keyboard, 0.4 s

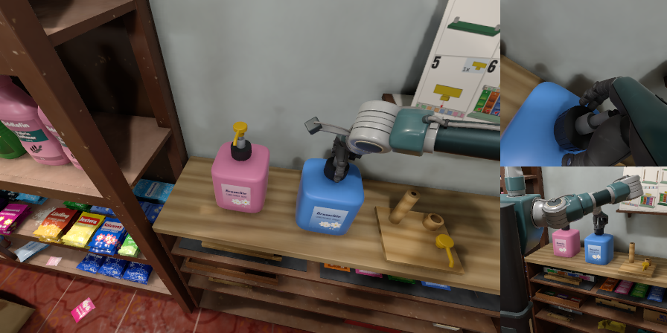R 224 440 442, 0 100 0, 25 0 97, 69, tips 15 4 125, 23 89 125, 7 89 125, -10 41 66, -22 40 59. Base. Camera 650, 0 71 71, 100 0 0

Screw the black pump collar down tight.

> d1 w1 q30 x1
